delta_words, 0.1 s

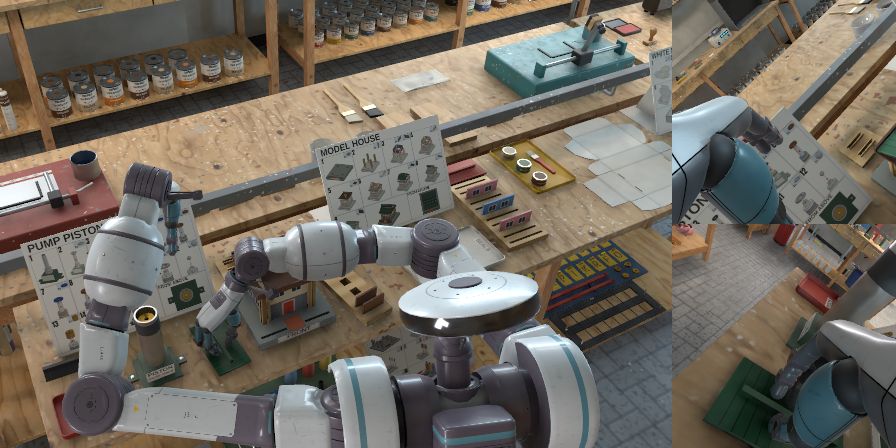R -251 1419 1157, 3 100 2, -84 3 -54, 17, tips 21 39 153, 34 77 155, 9 77 154. L -362 1145 1282, 0 100 0, 16 0 -99, 119, tips 22 14 152, 30 -130 154, 6 -130 154. Camera 1449, 2 66 75, 100 -3 0

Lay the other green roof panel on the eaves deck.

R down 1 tipaway 0 close 5t500504500i500495500m500497500 L right 0
